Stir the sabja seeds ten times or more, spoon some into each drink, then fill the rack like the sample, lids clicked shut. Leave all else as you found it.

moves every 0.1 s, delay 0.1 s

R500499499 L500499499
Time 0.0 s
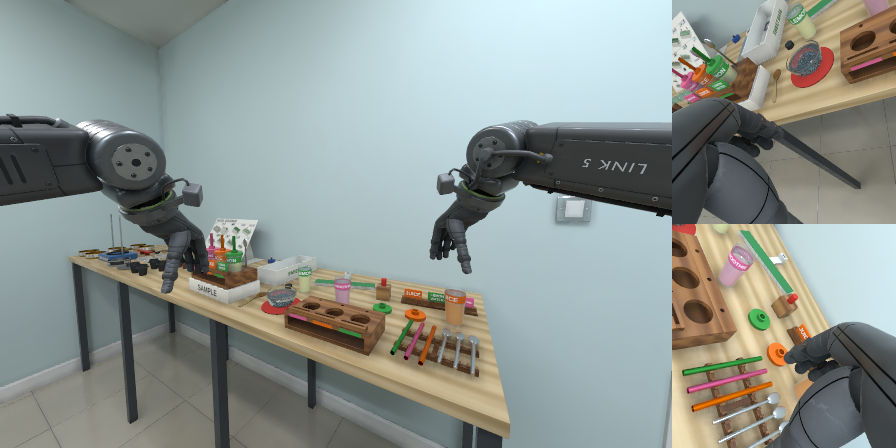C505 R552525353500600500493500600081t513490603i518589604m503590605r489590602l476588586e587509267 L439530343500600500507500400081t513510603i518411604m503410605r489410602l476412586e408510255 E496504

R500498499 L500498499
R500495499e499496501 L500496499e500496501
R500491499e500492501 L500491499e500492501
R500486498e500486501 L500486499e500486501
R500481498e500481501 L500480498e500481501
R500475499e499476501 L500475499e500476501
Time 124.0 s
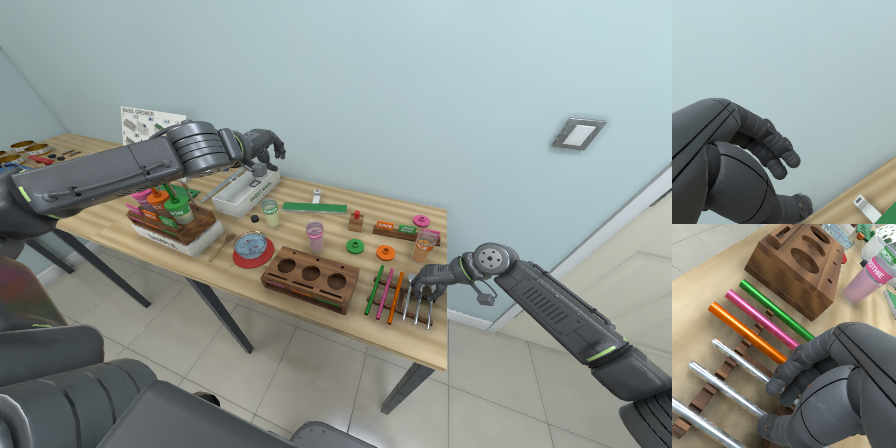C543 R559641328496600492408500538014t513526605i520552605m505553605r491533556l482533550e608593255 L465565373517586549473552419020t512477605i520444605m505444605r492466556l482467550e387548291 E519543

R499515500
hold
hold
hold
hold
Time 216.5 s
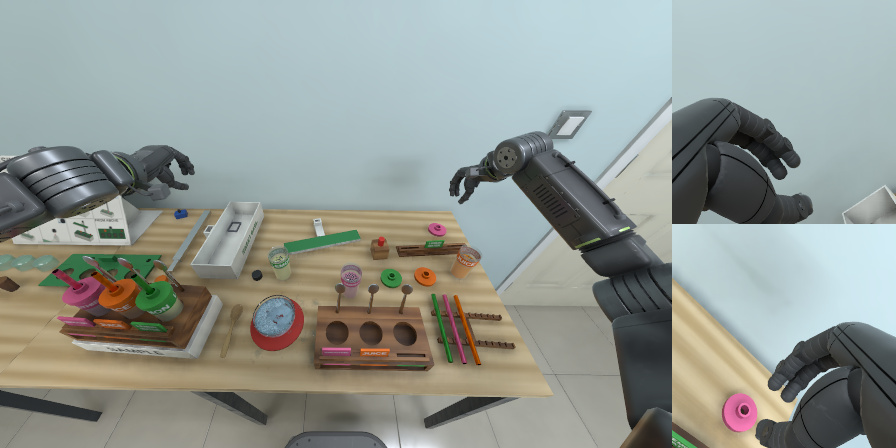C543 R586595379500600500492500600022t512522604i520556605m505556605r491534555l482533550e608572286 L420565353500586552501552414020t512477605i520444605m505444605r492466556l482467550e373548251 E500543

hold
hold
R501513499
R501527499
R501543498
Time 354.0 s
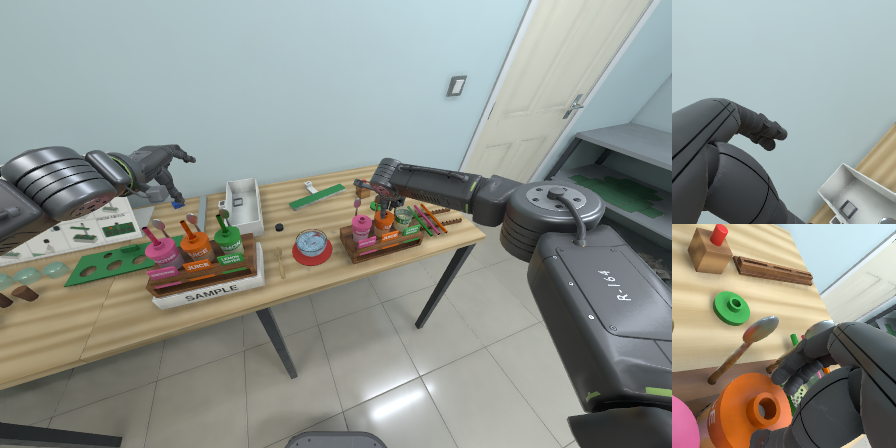C543 R540616388500600499550501587036t513515605i520563605m506563605r492534556l482533549e574555308 L420565352500585552500552415081t513508604i520413605m505413606r491466555l482467550e374557252 E500543

hold
R501488498t500497500i500503500m500503500
R501475498500502500500
R501460498501506500500e496475500
R501451498501511500500e489464500
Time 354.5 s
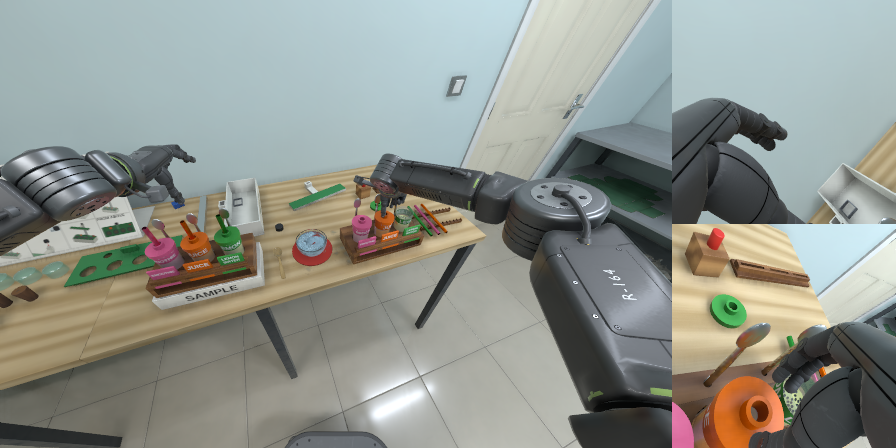C543 R540612388500600499551501586041t512512605i520566605m506566605r492534556l482532550e575554308 L420565352500585552500552415081t513508604i520413605m505413606r491466555l482467550e374557252 E500543

R500451498501513500500e484461500
R501457499501513500500e483466499
R501471499e487477499
R501484499e492490500
Re496497500
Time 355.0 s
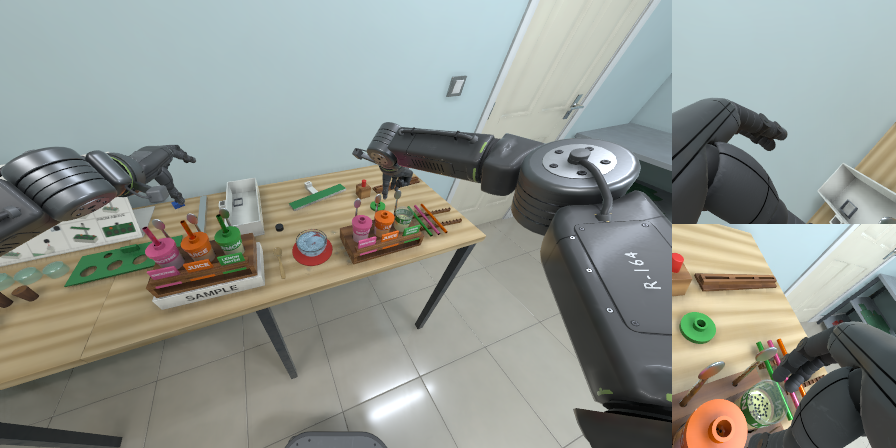C543 R540595388500600500563500578042t512512605i520566605m506566605r492534556l482532550e570540308 L420565352500585552500552415081t513508604i520413605m505413606r491466555l482467550e374557252 E500543

hold
hold
hold
B502499502
B509496508
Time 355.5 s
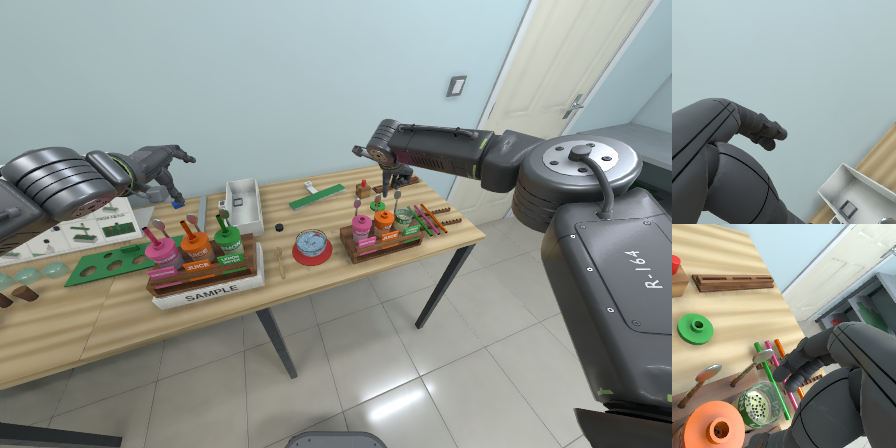C543 R540595388500600500563500577042t512512605i520566605m506566605r492534556l482532550e570539308 L420565352500585552500552415081t513508604i520413605m505413606r491466555l482467550e374557252 E500543

B519491516
B529486525
B537481533
B545478539
B550476543
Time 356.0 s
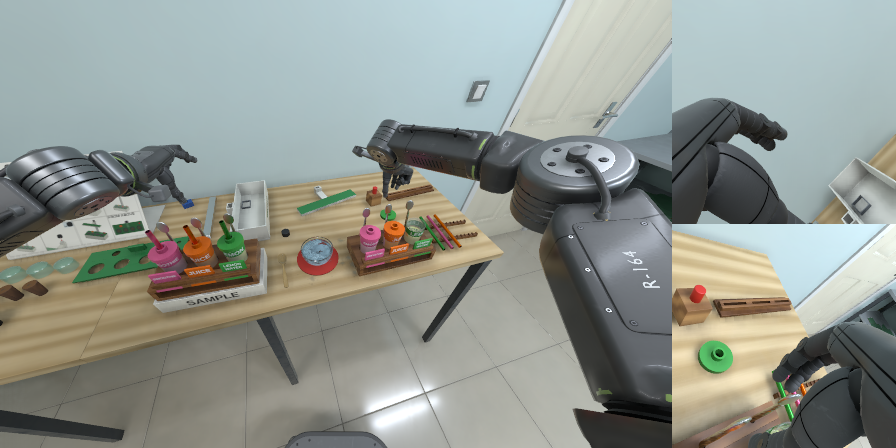C543 R540595388500600500563500577042t512512605i520566605m506566605r492534556l482532550e570540305 L421565353500585552500552415081t513508604i520413605m505413606r491466555l482467550e373557253 E500543

B554476546
B554475548
B554475547
B550476544
B545479539
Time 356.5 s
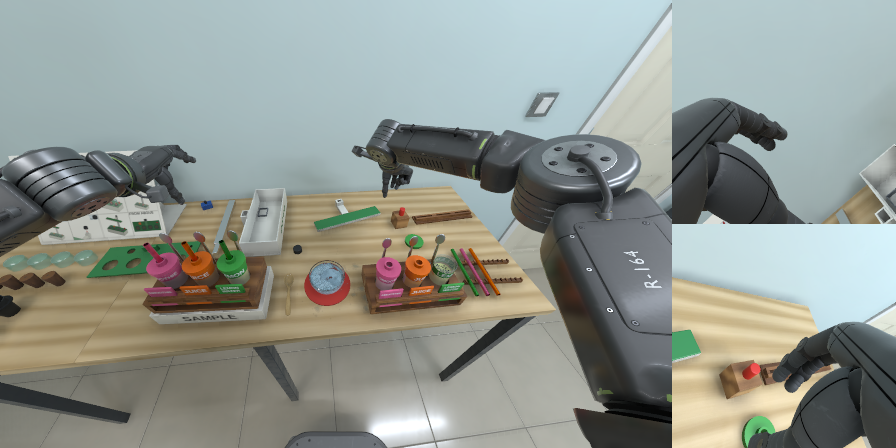C543 R540595388500600500563500577042t512512605i520566605m506566605r492534556l482532550e570539304 L420565352500585552500552415081t513508604i520413605m505413606r491466555l482467550e373557251 E500543

B538482534
B530486527
B521490518
B510495509
hold
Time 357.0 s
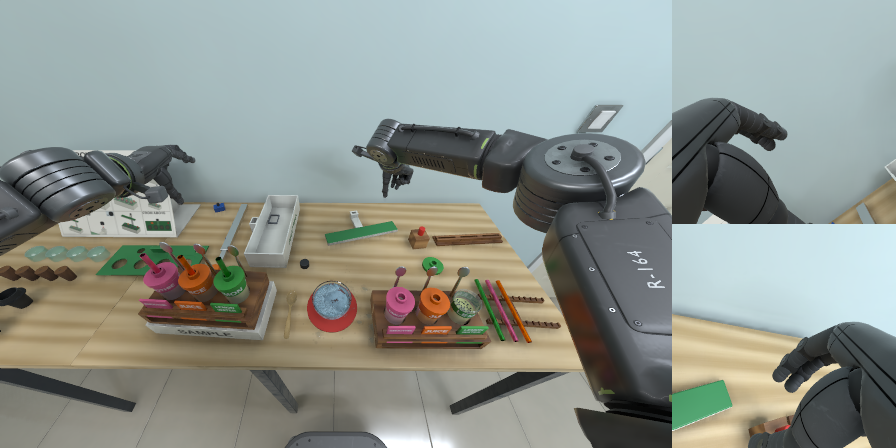C543 R539595387500600500563500577042t512512605i520566605m506566605r492534556l482532550e570539306 L420565351500586552500552414081t513508604i520413605m505413606r491466555l482467550e373556250 E500543

hold
hold
hold
hold
hold
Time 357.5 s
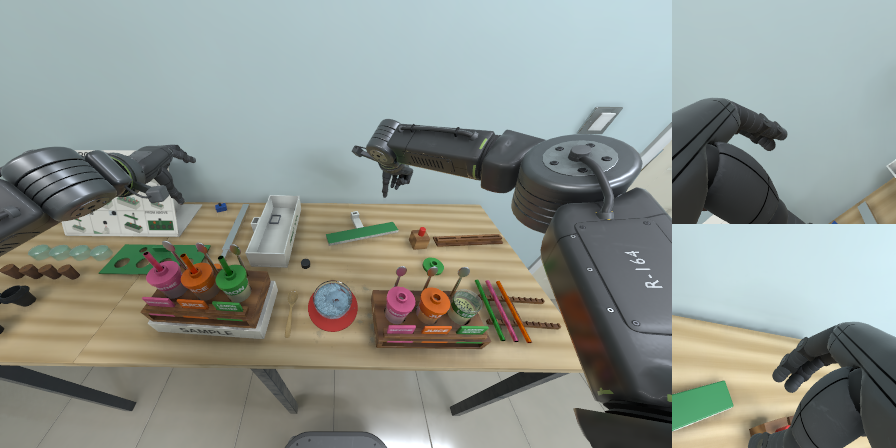C543 R540595388500600500563500577042t512512605i520566605m506566605r492534556l482532550e570540308 L420565352500585552500552415081t513508604i520413605m505413606r491466555l482467550e374557252 E500543

hold
hold
hold
hold
hold
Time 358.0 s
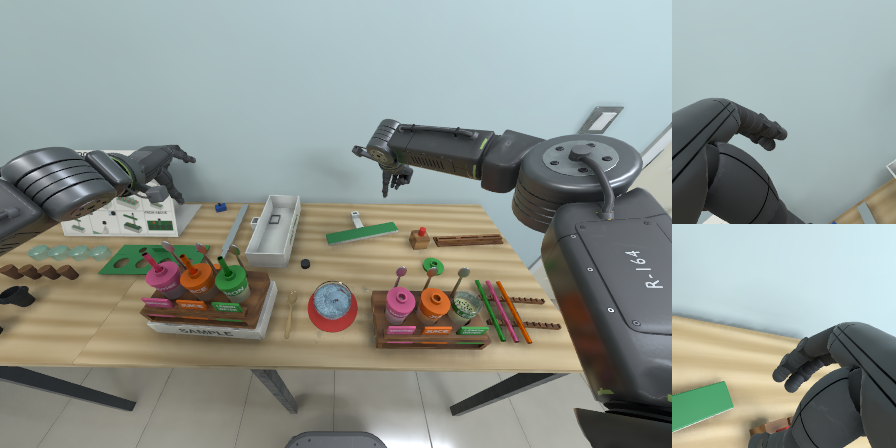C543 R540595388500600500563500577042t512512605i520566605m506566605r492534556l482532550e570539308 L420565352500585552500552415081t513508604i520413605m505413606r491466555l482467550e374557252 E500543

hold
hold
R512508490500503500500e508495496
R524518480500506500500e519495494
R537528471500509500500e532498490
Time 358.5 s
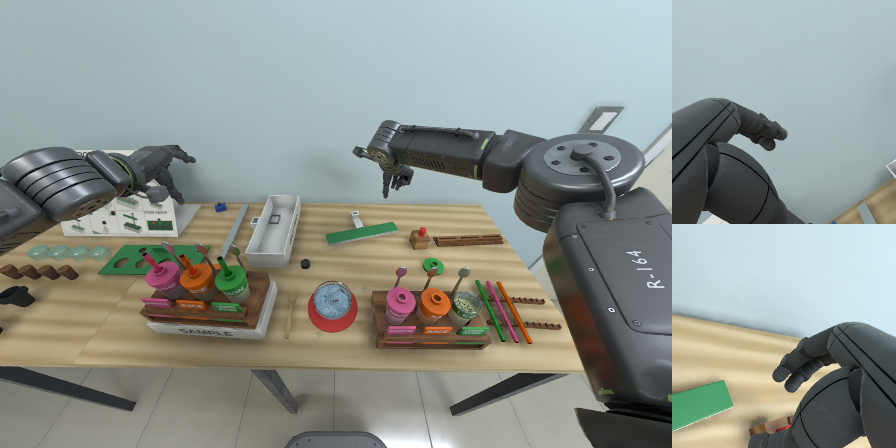C543 R541596387500600500564500577042t512512605i520566605m506566605r492534556l482532550e570539308 L420565352500585552500552415081t513508604i520413605m505413606r491466555l482467550e374557252 E500543

R545534466500510500500e538502488
R548537463500511500500
R548539462499512500500
R548539461499512500500
R548539461499512500500
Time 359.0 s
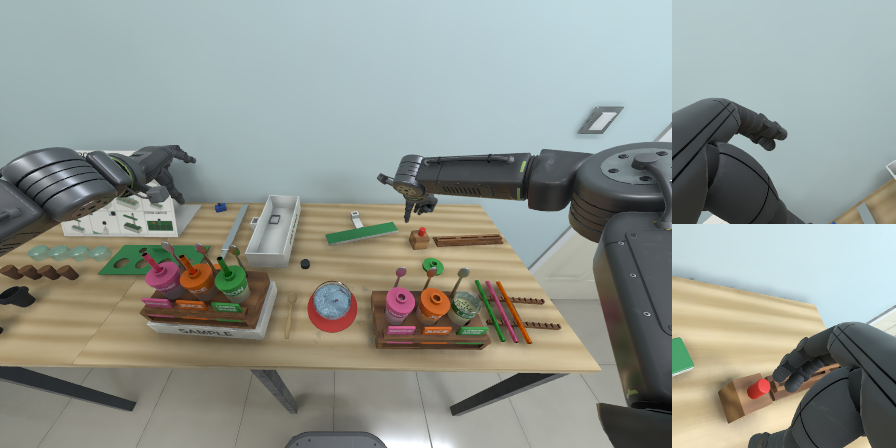C543 R558610374500600501575500567042t512512605i520566605m506566605r492534556l482532550e585539303 L420565352500585552500552415081t513508604i520413605m505413606r491466555l482467550e373557252 E500543

R548538461499512500500e534514482
R548538462499512500500e530511482
R543534466499511500500
R536529471500509500500
R523519481
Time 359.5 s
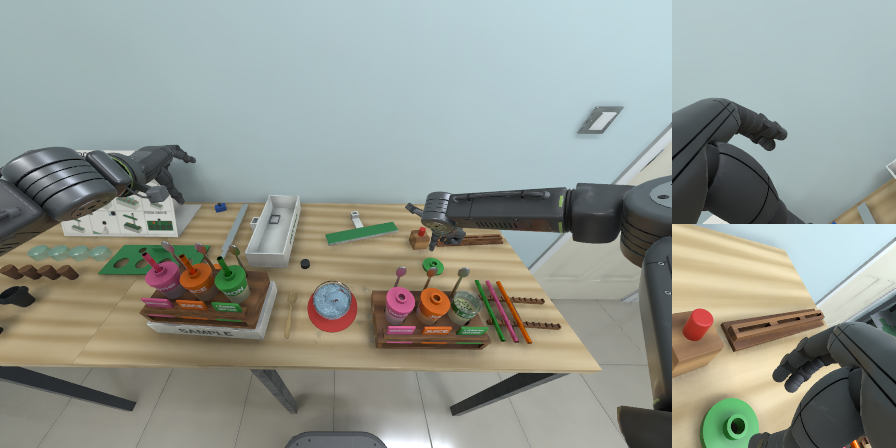C543 R578626359500600500585500553042t512512605i520566605m506566605r492534556l482532550e600545294 L420565352500585552500552415081t513508604i520413605m505413606r491466555l482467550e373557252 E500543

R512510489500503500500
hold
hold
R501499499
hold
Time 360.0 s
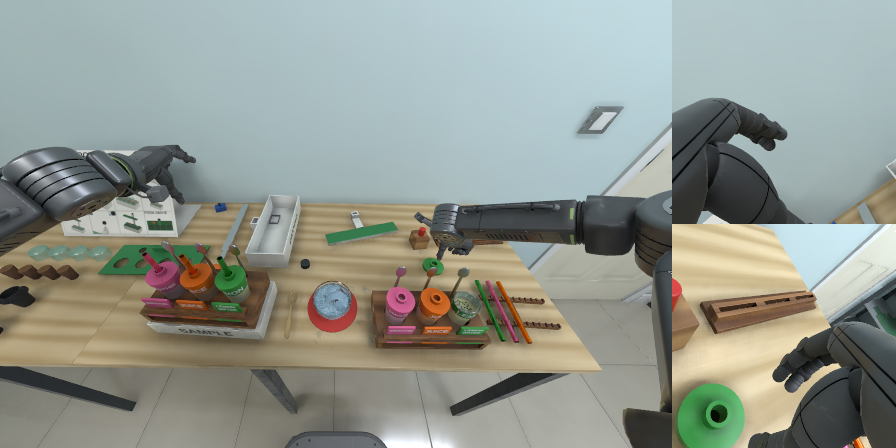C543 R581629356500600500586500551042t512512605i520566605m506566605r492534556l482532550e602546293 L420565352500585552500552415081t513508604i520413605m505413606r491466555l482467550e373557252 E500543

R499505502
R496517506
R494526509
R494531509
R496529507
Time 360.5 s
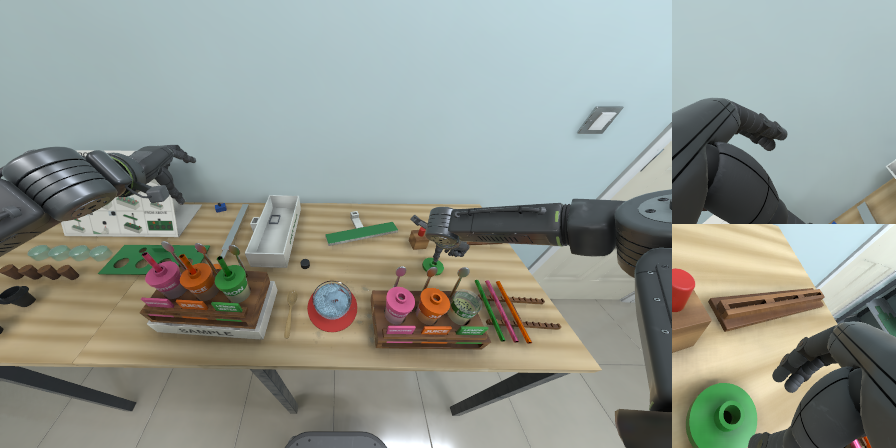C543 R580634358500600500586500551042t512512605i520566605m506566605r492534556l482532550e600549295 L420565352499585552500552415081t513508604i520413605m505413606r491466555l482467550e373557252 E500543

R497525504
R499522501
R500520500e491510507
R501517499e492508505
Re494504504
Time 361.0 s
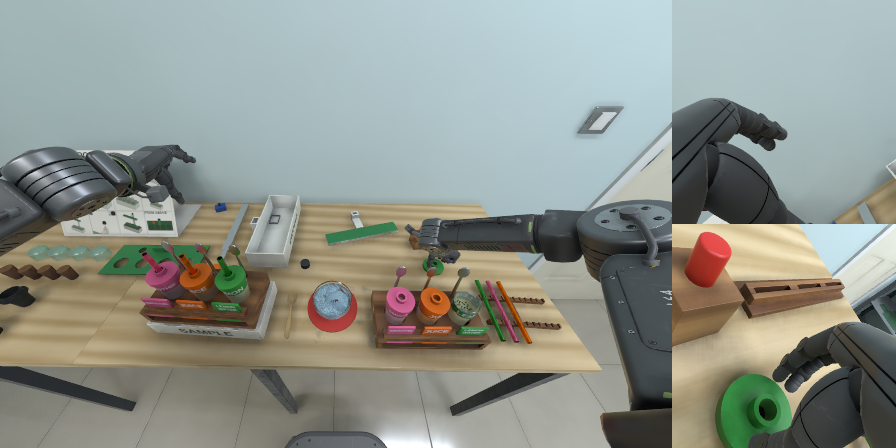C543 R579644360500600500586500551042t512512605i520566605m506566605r492534556l482532550e596555298 L420565352499585552500552415081t513508604i520413605m505413606r491466555l482467550e373556252 E500543

R500504499
hold
Rt500506500i500495500m500495500
hold
Rt500506500i500495500m500495500
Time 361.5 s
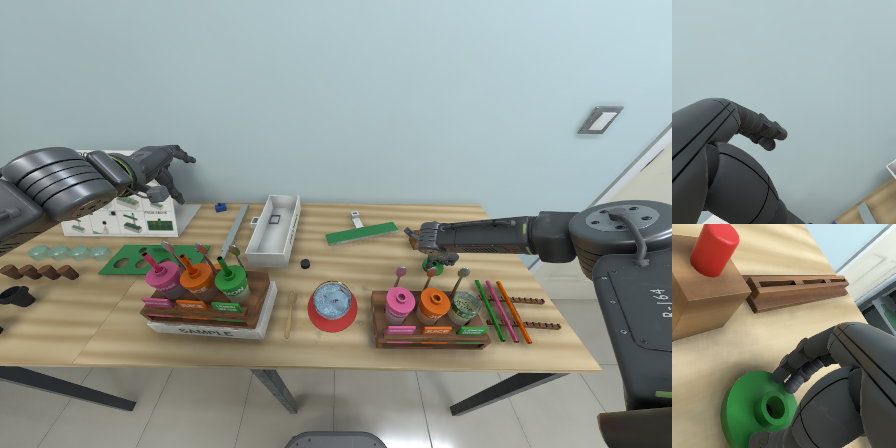C543 R579646360500600500586500551035t512515605i520563605m506563605r492534556l482532550e595556299 L420565352500585552500552415081t513508604i520413605m505413606r491466555l482467550e373557252 E500543

Rt500506500i500495500m500495500
Rt500506500i500495500m500495500
Rt500506500i500495500m500495500
Rt500506500i500499500m500495500
Rt500506500m500499500
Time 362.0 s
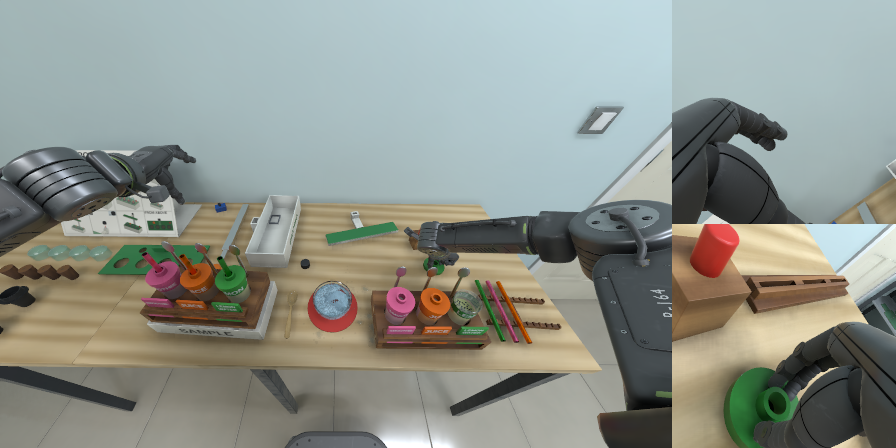C543 R579646360500600500586500551023t512522605i520557606m506556605r492534556l482532550e595556299 L420565352500585552500552415081t513508604i520413605m505413606r491466555l482467550e373557252 E500543

Rt500507500
Rt500504499i500498500m500498500
Rt501509497i500494499m499494498r500500499l500501499
Rt501513495i499491497m499490496r500500497l501500498
Rt501515494l501500498
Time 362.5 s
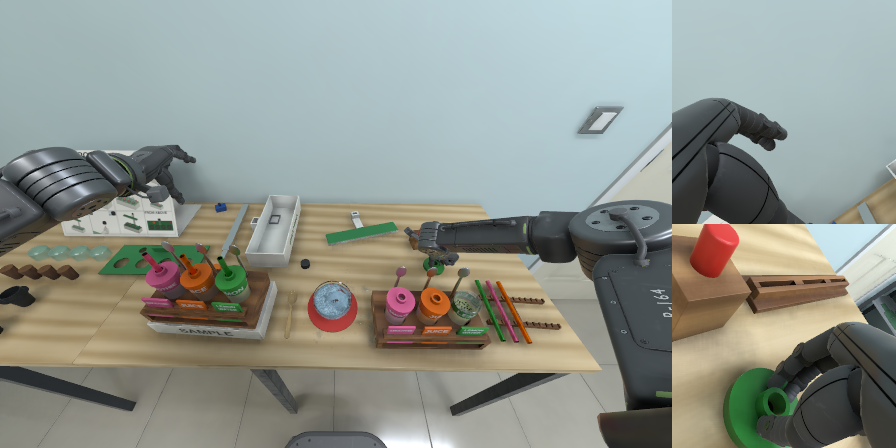C543 R579646360500600500586500551018t513525605i520556606m505555605r492534555l482533550e595556299 L420565352500585552500552415081t513508604i520413605m505413606r491466555l482467550e373557252 E500543

Rt501515495i499492498l501500498
Rr500500498l501500498
Rr500500498l500500498
Rr500500498l500500498
hold
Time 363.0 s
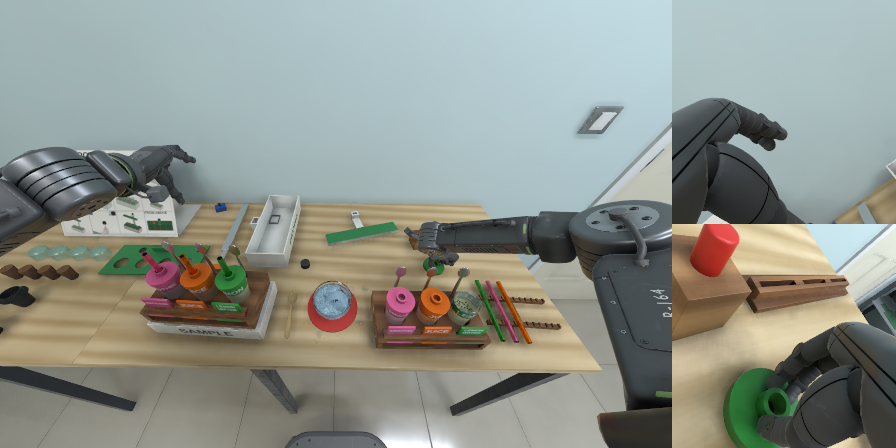C543 R579646360500600500586500551016t513526604i520555605m505554605r492534552l483533546e595556299 L420565352500585552500552415081t513508604i520413605m505413606r491466555l482467550e373557252 E500543

R500498499r500500498l500500498
R500488499
R501476499500499499500
R505461501501498499500r500501498l500501499
R508449504501496498500
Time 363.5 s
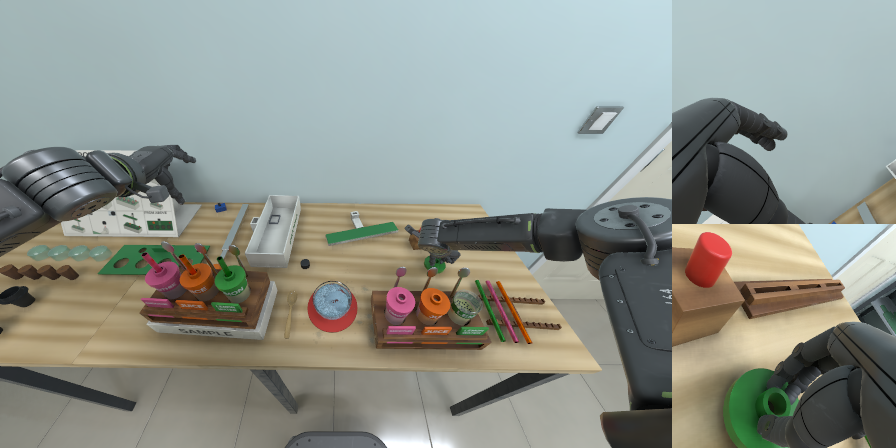C543 R579642360500600500586500551016t513526604i520555605m505554605r492534549l482533544e596555298 L420565352500585552500552415081t513508604i520413605m505413606r491466555l482467550e373557252 E500543

R512439506502495497500e515470486
R514433507502494496500e514466484
R516429508503494496500e514466482
R517428508503493496500e513468481
R517427508503493496500m500493498r500501499l500501499e512470480
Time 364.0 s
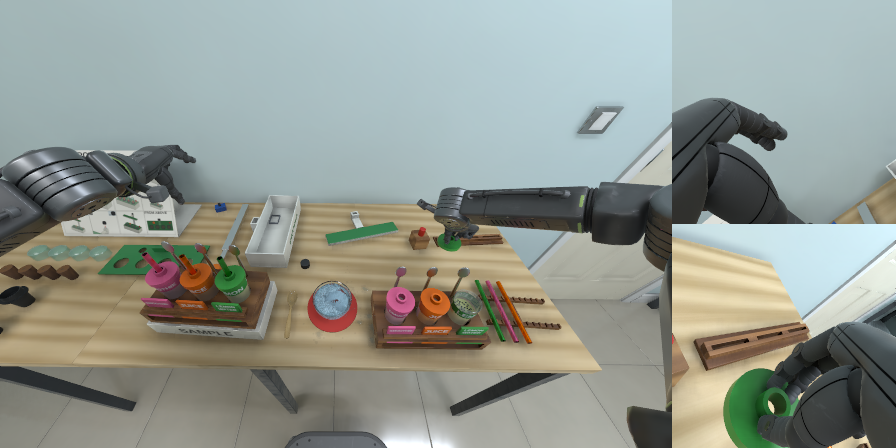C543 R584617363504600503582495557016t513526604i520555605m505554605r492535548l482534543e602543293 L420565352500585552500552415081t513508604i520413605m505413606r491466555l482467550e373557252 E500543

R517428508503493496500e510473481
R515435507502494496500e507477484
R512445506502495497500
R508464503
hold
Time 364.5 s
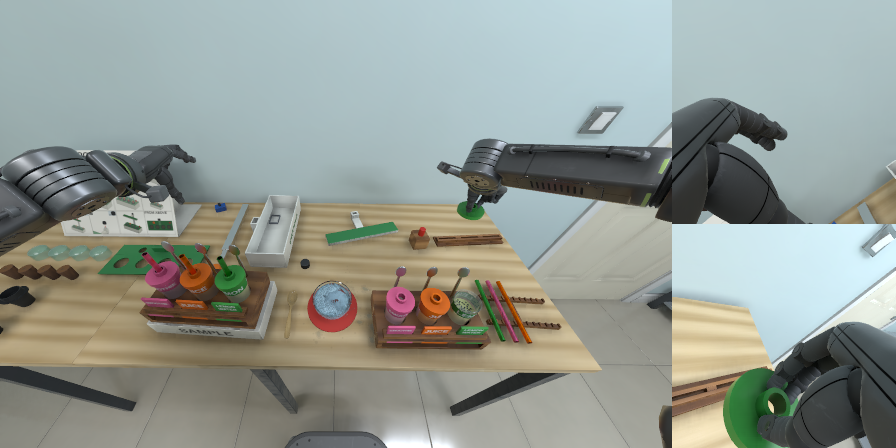C543 R590591367509599507576489564016t513526604i520555605m505554605r492536547l482535543e606532285 L420565352500585552500552415081t513508604i520413605m505413606r491466555l482467550e373557252 E500543

hold
hold
hold
hold
B494503500
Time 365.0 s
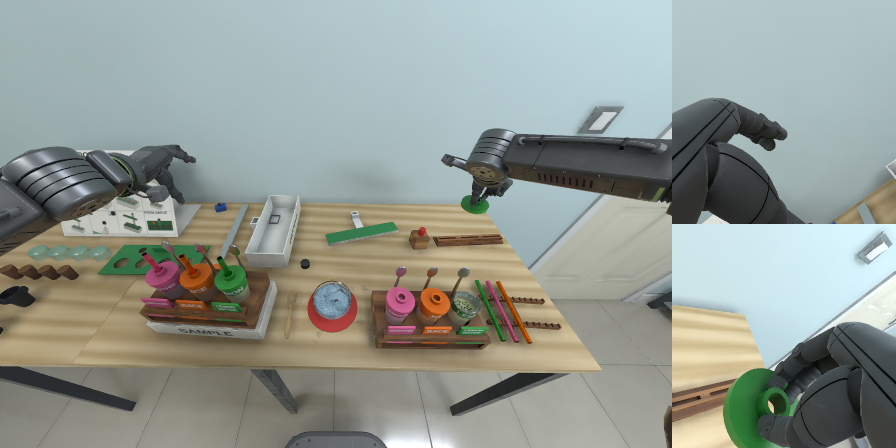C543 R590588367509599508576488564016t513526604i520555605m505554605r492536547l482535543e607531284 L420565352500585552500552415081t513508604i520413605m505413606r491466555l482467550e373557252 E500543

B483507500
B470512500
R498495493501500499500 B459517501
B450521501
B443524501
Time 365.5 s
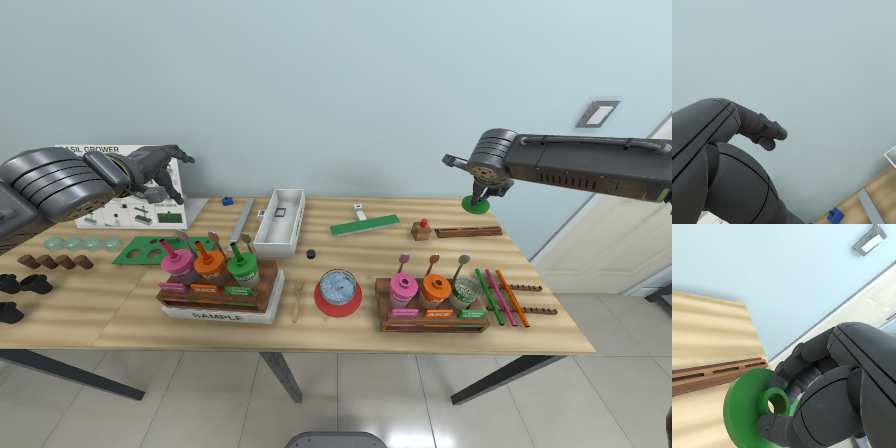C543 R590588366509599508576488564016t513526604i520555605m505554605r492536547l482535543e608531284 L420564351499585552500552415081t513508604i520413605m505413606r491466555l482467550e374556253 E500543

B439525500
B438526500
B440525501
B444523501
B451520501
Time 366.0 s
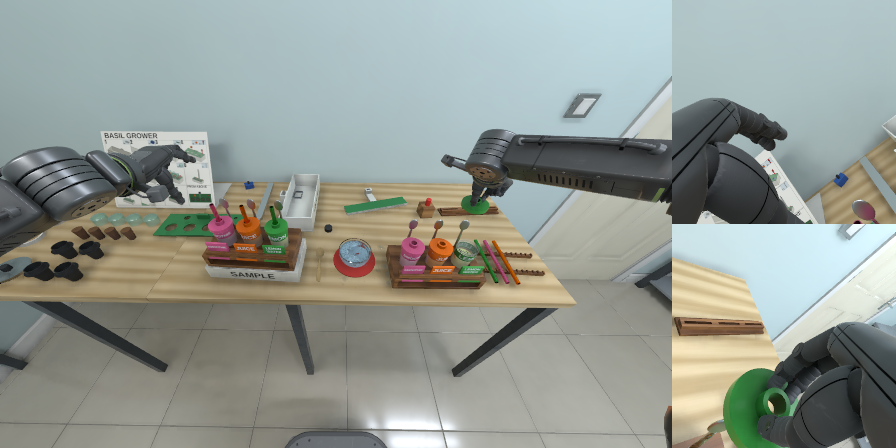C543 R590588367510599508576488564016t513526604i520555605m505554605r492536547l482535543e608531287 L420565352500585552500552415081t513508604i520413605m505413606r491466555l482467550e375557256 E500543

B459517500
B470513500
B482508500
hold
hold
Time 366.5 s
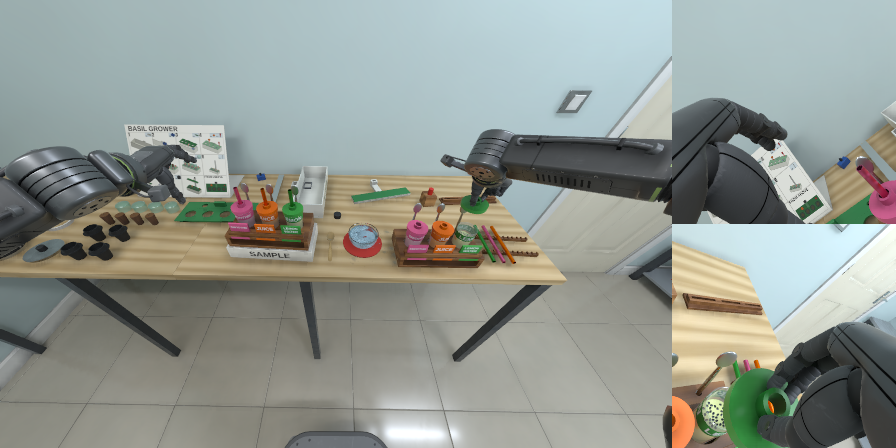C543 R591588368510599508576487564016t513526604i520555605m505554605r492536547l482535543e607531286 L420565353500585552500552415081t513508604i520413605m505413606r491466555l482467550e374557254 E500543

hold
hold
hold
Rt500515496i498492498
hold
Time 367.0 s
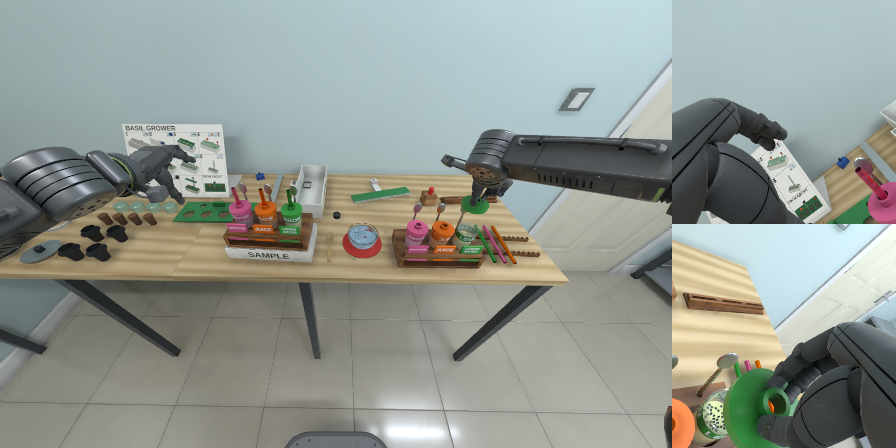C543 R590588367510599508576488564016t513526604i520555605m505554605r492536547l482535543e607531284 L420565352499585552500552415081t513508604i520413605m505413606r491466555l482467550e373557252 E500543

hold
hold
hold
hold
hold
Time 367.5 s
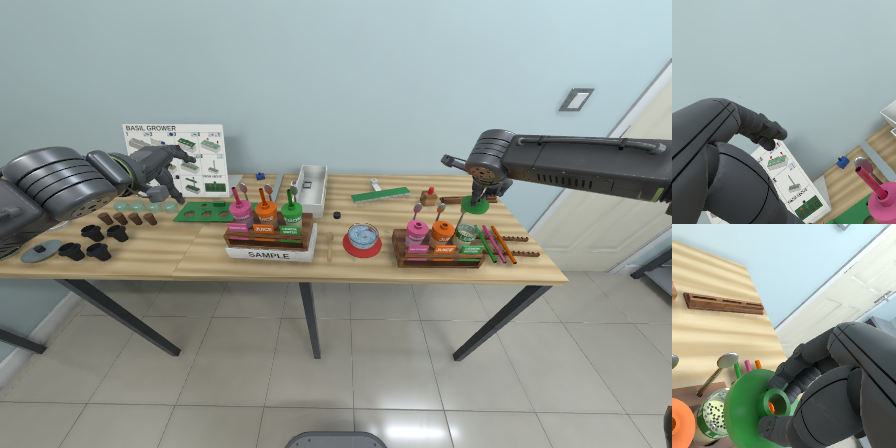C543 R590588367510599508576488564016t512526605i519555605m505554605r492536547l482535543e607531284 L420565352500586552500552414081t513508604i520413605m505413606r491466555l482467550e373557252 E500543

R507511503
R515525508
R523539513
R527546515
R526544514
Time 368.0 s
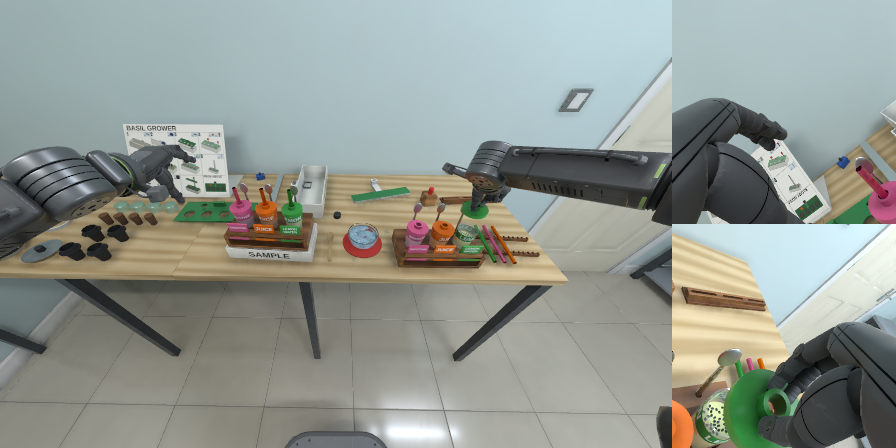C543 R595596370510599507576488564016t512526605i519555605m505554605r492536547l482535543e607534285 L420565352500585552500552415081t513508604i520413605m505413606r491466555l482467550e373557252 E500543

R522538511e500526508
R515525506t502515495m500492497
hold
hold
hold
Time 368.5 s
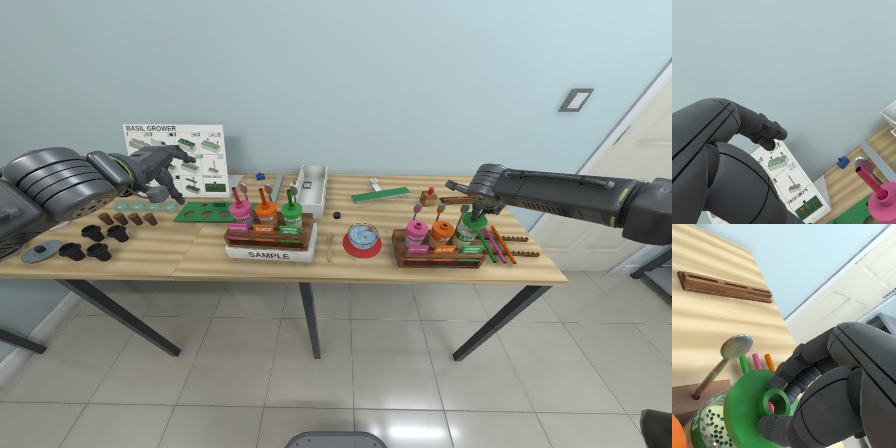C543 R602608374510599507576488564016t512526605i519555605m505554605r492536547l482535543e607543288 L420565352500585552500552415081t513508604i520413605m505413606r491466555l482467550e373557252 E500543

hold
hold
hold
R500499499
hold
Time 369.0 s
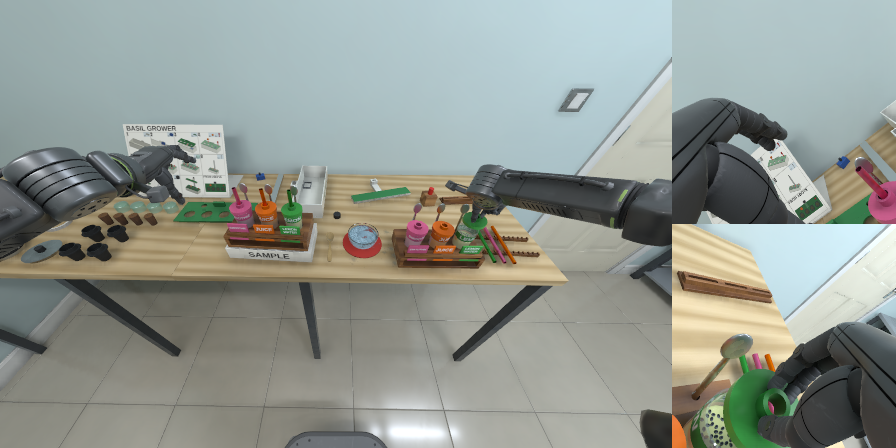C543 R602609374510599508576488564016t512526605i519555605m505554605r492536547l482535543e607543288 L420565352500585552500552415081t513508604i520413605m505413606r491466555l482467550e373557252 E500543

R499499500
hold
hold
hold
hold
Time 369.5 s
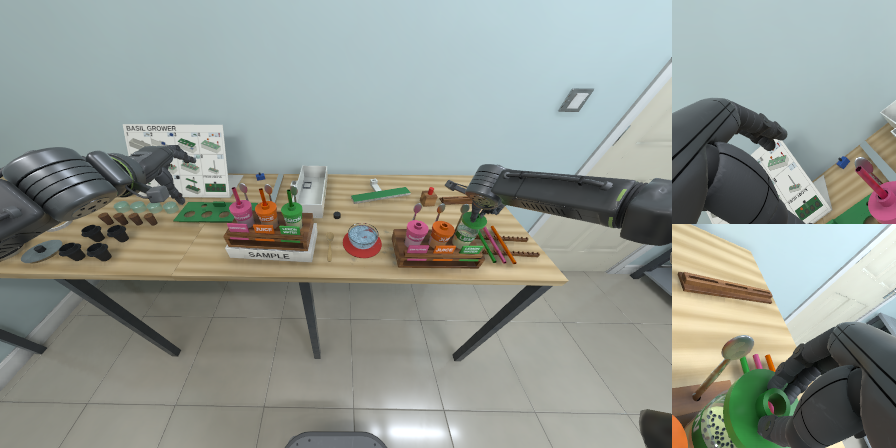C543 R602609374510599508576488564016t512526605i519555605m505554605r492536547l482535543e607543288 L420565352500585552500552415081t513508604i520413605m505413606r491466555l482467550e373557252 E500543

R498510497506500495500
R496519495510499491500
R496523495510499491500
R497519497507499494500
R500512500e499512503
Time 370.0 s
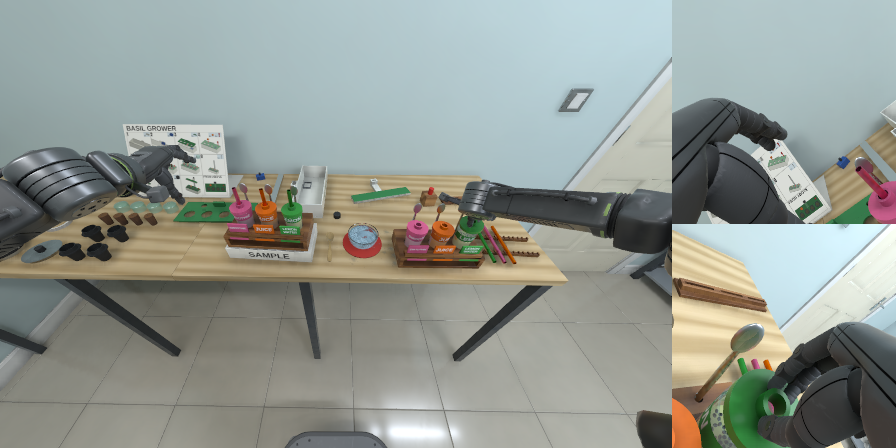C543 R601614373517597516574476563016t512526605i519555605m505554605r492536547l482535543e607545288 L420565352500585552500552415081t513508604i520413605m505413606r491466555l482467550e373557252 E500543

R502506501e500512502
R504502502499500501500
R505501502497500503500
R506501502494500507500
R506502503492500511500
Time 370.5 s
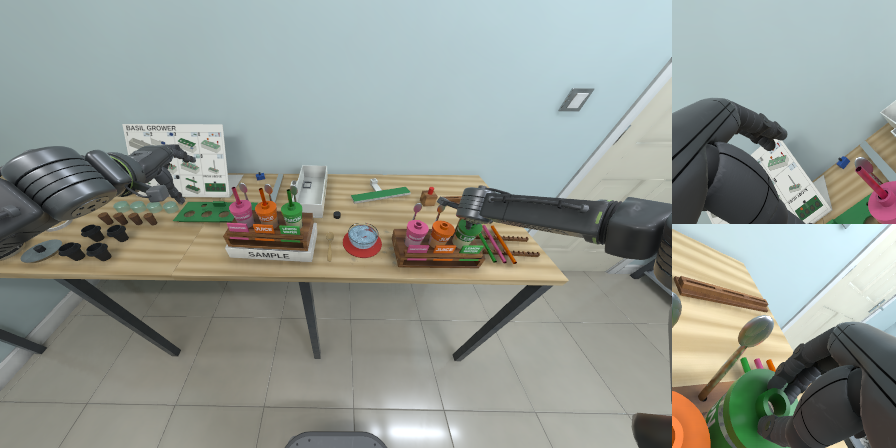C543 R602616374517597516574477563016t512525605i519555605m505554605r492536547l482535543e607548289 L420565352499585552500552415081t513508604i520413605m505413606r491466555l482467550e373557252 E500543

R505503503491500512500
R503503502491500512500
R501503500493500509500
R500502499495500507500
hold
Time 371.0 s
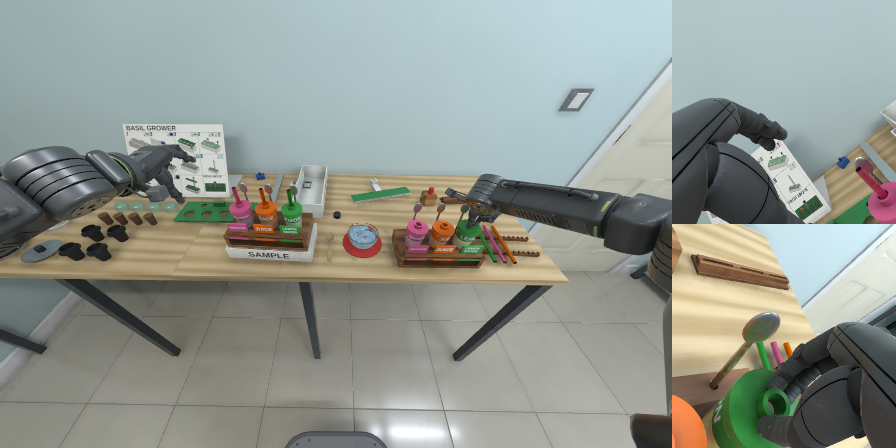C543 R603618375502600505576495565016t512525605i519555605m505554605r492536547l482535543e607549289 L420565352500585552500552415081t513508604i520413605m505413606r491466555l482467550e373557252 E500543

hold
R501500499
hold
hold
hold
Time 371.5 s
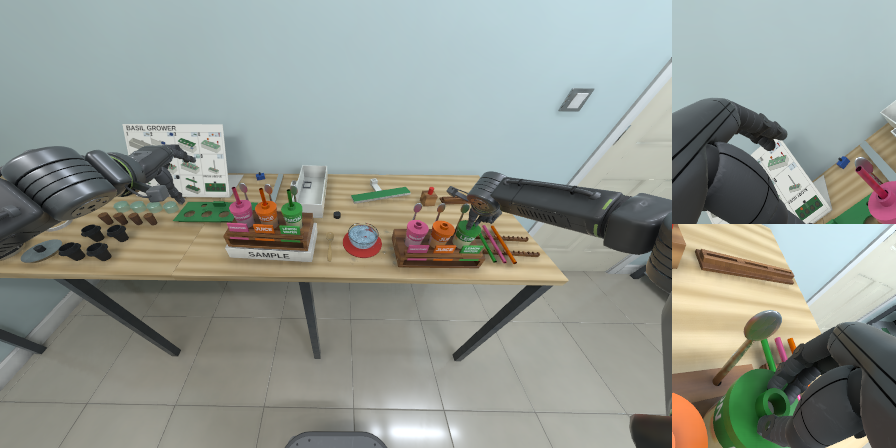C543 R603618375500600503576498565016t512525605i519555605m505554605r492536547l482535543e607549289 L420565352500585552500552415081t513508604i520413605m505413606r491466555l482467550e373557252 E500543

R500501499
R500504499
R501507499
R501508499
R501508499
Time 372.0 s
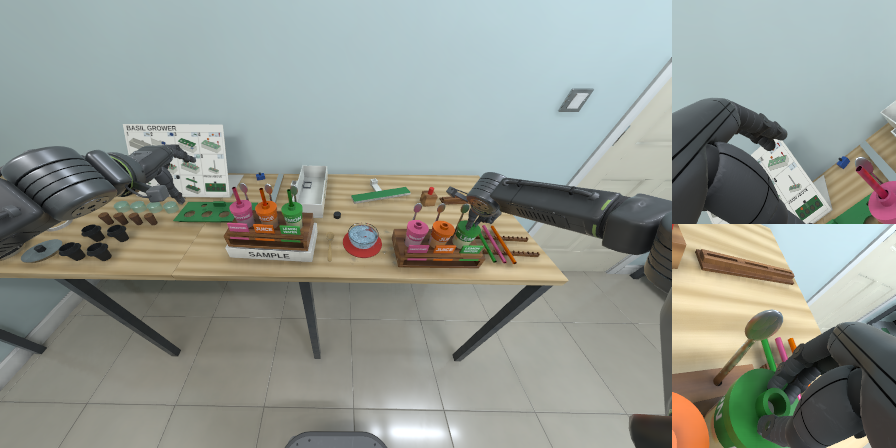C543 R603618375500600503576498565016t512526605i519555605m505554605r492536547l482535543e607550290 L420565352500585552500552415081t513508604i520413605m505413606r491466555l482467550e374557252 E500543

R501509499
Rt501514496i499491497
R501510499
hold
Rt501516495i499493498m500493497
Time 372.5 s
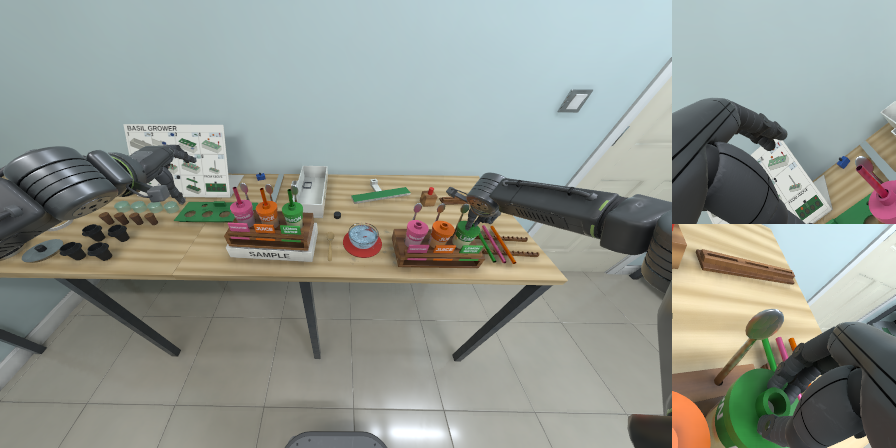C543 R603618376500600503576498565016t513526604i520555605m505554605r492536547l482535543e607550291 L420565353500585552500552415081t513508604i520413605m505413606r491466555l482467550e374557253 E500543

hold
hold
R502504500t501508498i500496499m500496499
R502506499t500499500i500499500m500499500
R502505499i500501500m500501500
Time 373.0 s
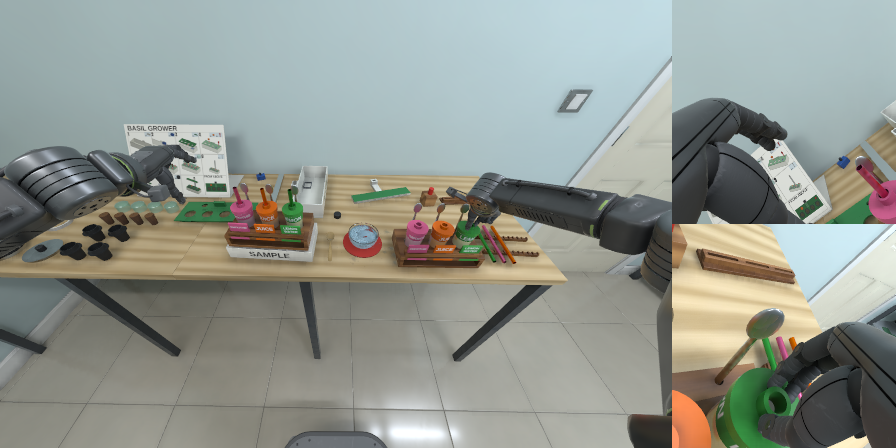C543 R603618376500600503576498565017t513526604i520556605m505555605r492536547l482535543e607550291 L420565353500585552500552415081t513508604i520413605m505413606r491466555l482467550e374557253 E500543

R501504499t500498500i499502500m500502500
R501503499t500497500i500503500m500503500
R501502499t500496500i500503500m500503500
R501501499t500489501i500509500m500509501r500500502l500500502
R501499499t500487501i500509500m500510501r500499503l500499503
